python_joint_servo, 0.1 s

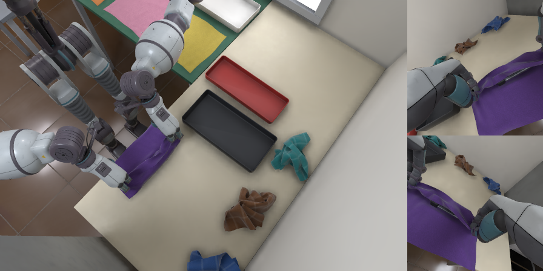R joints 2 44 -32 130 6 -73 50, 432 -195 46, 0 0 -100, 100 0 0, 0, tips 22 54 150, 30 67 153, 6 67 153. L joints 31 37 -67 124 2 -85 72, 449 37 46, 0 -1 -100, -100 0 0, 0, tips 21 -53 150, 30 -71 154, 6 -68 152. Torso joints 569. Base. Camera 784 -165 1047, -21 27 -94, 78 63 0
right.servo_j([0.036, 0.762, -0.552, 2.264, 0.098, -1.275, 0.874])
right.gripper.move(0.000)
right.move_thumb(0.022, 0.054, 0.150)
right.move_index(0.030, 0.067, 0.153)
right.move_middle(0.006, 0.067, 0.153)
left.servo_j([0.538, 0.650, -1.169, 2.173, 0.029, -1.486, 1.258])
left.gripper.move(0.000)
left.move_thumb(0.021, -0.053, 0.150)
left.move_index(0.030, -0.071, 0.154)
left.move_middle(0.006, -0.068, 0.152)
torso.move(0.569)
base.move(0.000, 0.000, 0.000)

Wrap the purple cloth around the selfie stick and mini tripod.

right.servo_j([0.023, 0.766, -0.551, 2.269, 0.090, -1.271, 0.879])
right.move_thumb(0.023, 0.067, 0.145)
right.move_index(0.029, 0.057, 0.150)
right.move_middle(0.007, 0.063, 0.151)
left.servo_j([0.531, 0.653, -1.171, 2.178, 0.021, -1.487, 1.261])
left.move_thumb(0.024, -0.066, 0.145)
left.move_index(0.029, -0.059, 0.150)
left.move_middle(0.006, -0.066, 0.151)
